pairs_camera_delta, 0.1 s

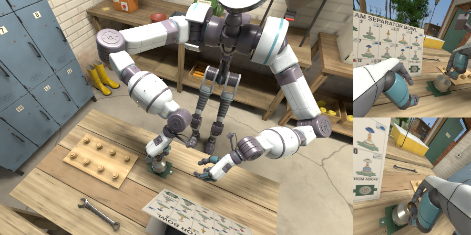R -89 197 837, -2 60 80, -92 31 -26, 3, tips 21 41 133, 26 75 136, 9 55 84. L 108 245 830, -65 19 73, 41 -72 56, 19, tips 21 -30 153, 22 -85 155, 9 -54 93. Base. Camera 899, 2 -61 -79

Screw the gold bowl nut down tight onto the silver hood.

R: position x=+0 y=-1 z=+2 rotation rx=+0.0 ry=+0.9 rz=+1.2 grip=-3 thumb thumb_x=+6 thumb_y=+15 thumb_z=-7 index index_x=+3 index_y=-15 index_z=-8 middle middle_x=+0 middle_y=+0 middle_z=+0 | L: position x=+0 y=+0 z=+0 thumb thumb_x=+0 thumb_y=+0 thumb_z=+0 index index_x=+0 index_y=+0 index_z=+0 middle middle_x=+0 middle_y=+0 middle_z=+0 | base forward=+0 left=+0 turn_left=+0.0
